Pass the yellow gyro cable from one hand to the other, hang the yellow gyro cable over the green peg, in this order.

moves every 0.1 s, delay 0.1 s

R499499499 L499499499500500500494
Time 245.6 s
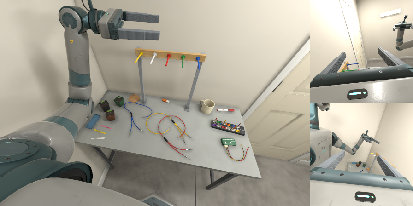C548 R571534276415507553552489585128e643611224 L502534369600507500499505400128e413608343

L500507498500499502500
L501519497499498506488
L502537496498497510500
L503552497497495515489
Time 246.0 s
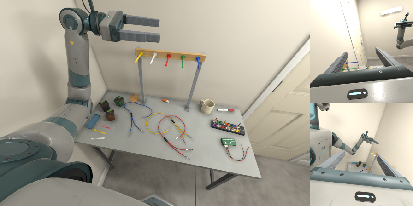C548 R571534276415507553552490585128e643611224 L502538368599511501500504400112e412608343

L504564497497494518500e482510485
L504571498497494520488e484510485
L503573499497494521500e486510486
L503574501497494521489
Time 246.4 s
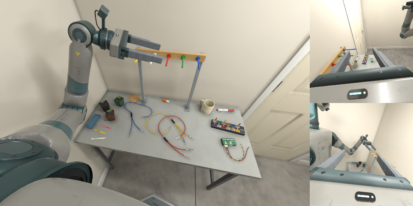C548 R571534276415507553552490585128e644611224 L504561368595531507507502400089e406611338

L503574503498495521500
L502574504498495520489
L501573506498495519500
L501572507498495519489e501510492
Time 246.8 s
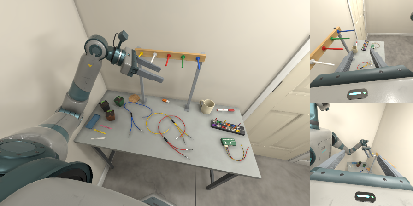C548 R571534277415507553552490585128e644611224 L505586369584553511513501401067e402614333

L500571509498496518500e505510494
L501571511498496518489e508511495
L500571513499497517500e509510496
L500569515499497516489e511510497
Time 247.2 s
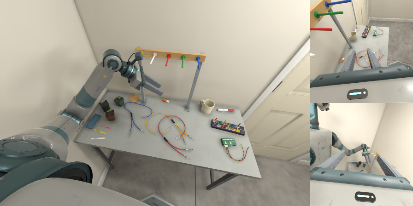C548 R571534277415507553552490585128e644611224 L506611373570570513517501402045e402618330

L499569516499497515500e512510497
L499568518499497515492e514510498
L500567520499498514500e517509499
L500566522498499512500e519509500
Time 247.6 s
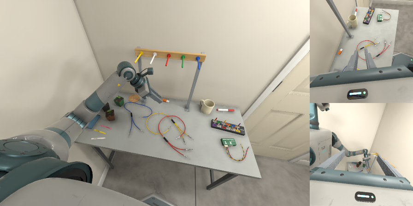C548 R571534276415507553552490585128e644610224 L506636379556582514520503402026e406621329

L500565525498499511500
L499564526499500510500
L499562528499500509500
L499561530499501508500
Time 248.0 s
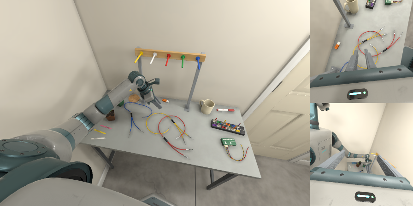C548 R571534276415507553552490585128e643611224 L506659388545589511519503402026e412624329

L500559532499501507500
L500557534498501506500e534502509
L500552533498501505500
L500546530499502503500
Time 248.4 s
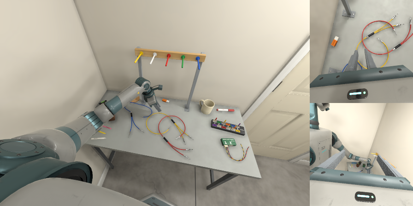C548 R571534276415507553552490585128e644610224 L506680399537592508518501402026e421625332

L500537525499502502500
L499528520
L500517514
hold
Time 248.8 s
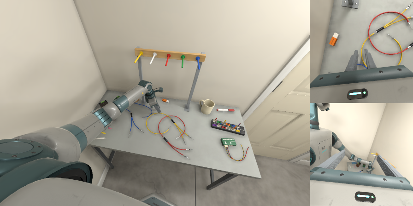C548 R571534276415507553552490585128e643610224 L506693407535594505515500401026e431624335

hold
hold
hold
L499499499500500500500
hold
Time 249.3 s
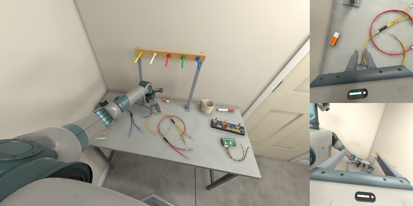C548 R571534276415507553552490585128e643610224 L507694409535594506515500401026e433624336

hold
L499498499
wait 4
L499501498500501500500
L498503497500502500500
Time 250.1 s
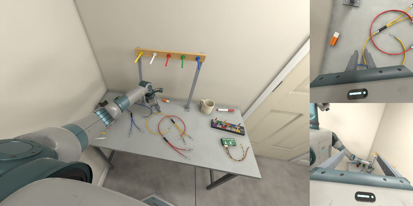C548 R571534276415507553552490585128e643610224 L506694409535594505515500401026e433624336

L498505496500503500500
L497505496500503500500
L498505496
L498506497
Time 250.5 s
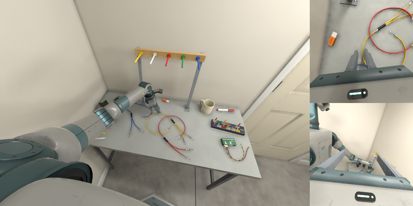C548 R571534276415507553552490585128e643610224 L506696408535594504512500401026e433624336

L499506498500501500500
L499506499
L500506499
L499506499
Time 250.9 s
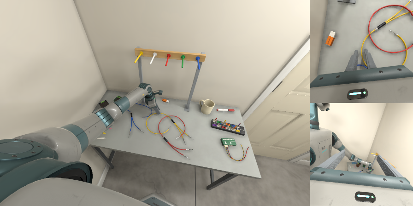C548 R571534276415507553552490585128e643610224 L506698407535594504511500401026e433624335

L499506499
L499506499
L499506499
L499507499
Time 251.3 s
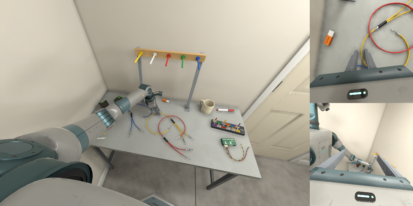C548 R571534276415507553552490585128e643610224 L506701407535594504511500401026e434625335

L499507499
L499499499
hold
hold
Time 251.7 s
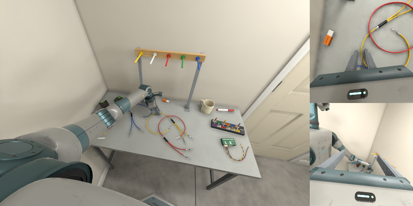C548 R571534276415507553552489585128e643611225 L506701408535594504511500401026e435625336

hold
hold
hold
L499499500500500500474
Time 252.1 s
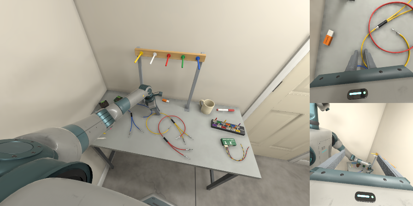C548 R571534276415507553552490585128e643610224 L506701407535594504511500401026e434625335

hold
L500498499
L500498499
hold
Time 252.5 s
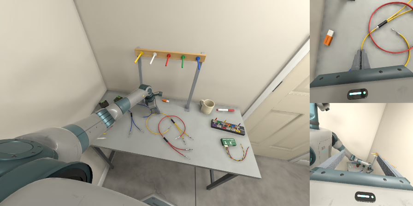C548 R571534276415507553552490585128e643610224 L506701407535594504511500401004e434625335

hold
R496505506498500497495 L500490500502500501500
R494511514496500494489 L501480500505500502500
R491516522494500491500 L501471500507500504500
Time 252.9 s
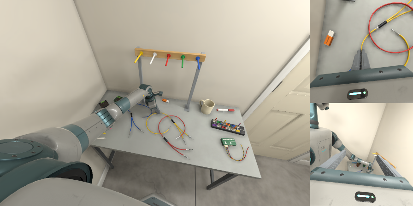C548 R571535278415509553552490585117e644610224 L506700407534594505511501401004e434624335

R489519526493501489492 L501467499507500505500
R488522530493501488500 L502464497507500505500
R487525532492502487491 L503462495508501505500
R486528535492502485500 L503460491508501504500e492497501
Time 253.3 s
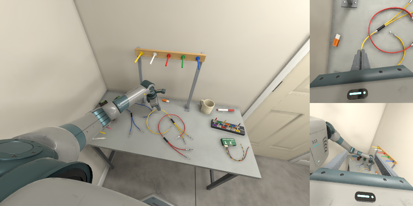C548 R568542287418524551551490586100e647604227 L507688407528595513511511401004e430623336

R484530537491502484490 L504459488508502504500
R482532540491503484500 L503458484508502504500
R481535542491504484488e495480547 L503456481508503504500
R479537544491504484500 L504455477508504503500
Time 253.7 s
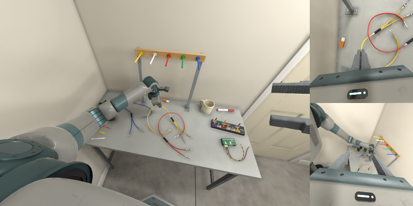C548 R562553301425543549551491586078e649595237 L508675403524594523508521403004e426622336

R478538546491504484489 L504454473508504503500
R477539547491505484500 L505453470507505502500
R476540547491505484488 L506452467506506501500
R475541546492505485500 L506451466505507500500e500493505
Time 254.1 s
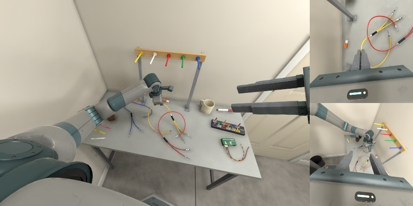C548 R555566317436562546552491585056e645590255 L510659394522593531502531405004e422620336

R475540546493505487489 L507451465504507500500e501491508
R475540546495505488500 L508449466503508499500e499480516
R475540547495505490500 L509448467502509499500e495467524
R475540547496505492500 L510444468500509498500e496460527
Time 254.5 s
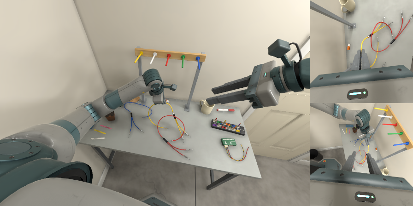C548 R547580333449575543555490583044e635588272 L513642382525590534495537407004e421617339

R475540547497505494500 L510442470499510498500e498456528
R475539546499504496500 L511439473498511497500e501451529
R476538545500504498500 L512437477497511497500e501446529
R479534541 L512437482497510497500e504449526
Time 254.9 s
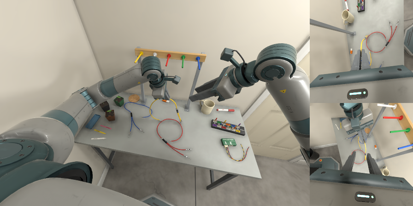C548 R539595349456580542558489581044e624592282 L516622373532590531485537408004e420602348

R482529536501503501500 L512441487496510497500e505452522
R486522528 L510452492497508497500e502457517
R490515520 L507464495497506498500
R494508511501501501500 L504479497
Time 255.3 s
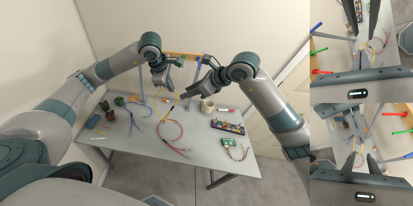C548 R533604362457579543560490579044e616597286 L520603369537590524476535409004e421585356

hold
hold
hold
L501499498
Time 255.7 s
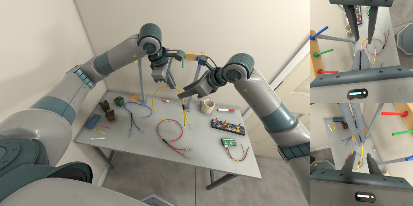C548 R532606364457579544561490579044e614599287 L521600369538590522475533409004e421581357

hold
hold
hold
R501498497 L501499498
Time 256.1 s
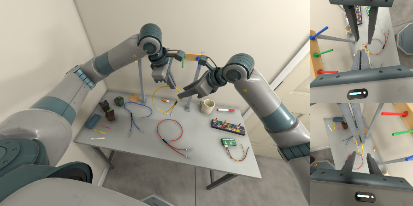C548 R532606364457579544561490579044e614599287 L521600369538590522475533409004e421581357

hold
R501498497
L501499498
hold
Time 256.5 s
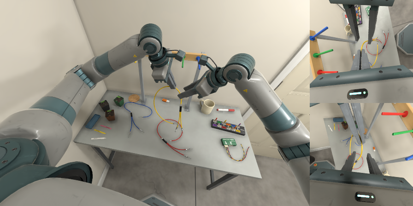C548 R532606363457579544561490578044e614599287 L521600368538590522475533409004e421581358

hold
hold
L500498498
hold
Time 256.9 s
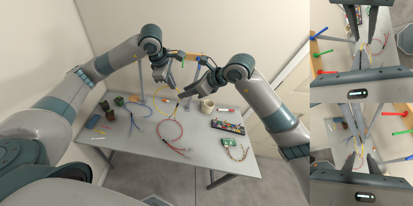C548 R532606363457579544561490579044e614599287 L521600368538590522475533409004e421581358

hold
hold
hold
hold
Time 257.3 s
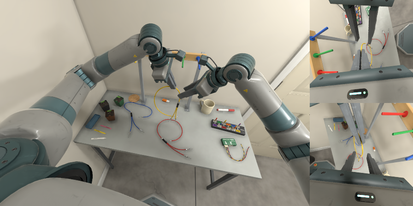C548 R532606363457579544561490579044e614599287 L521600368538590522475533409004e421581358

hold
hold
hold
hold
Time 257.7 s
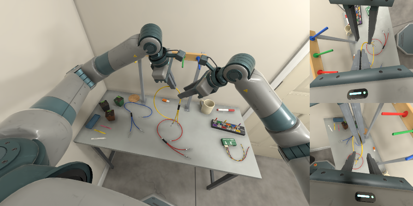C548 R532606363457579544561490579044e614599287 L521600368538590522475533409004e421581358

hold
hold
hold
hold
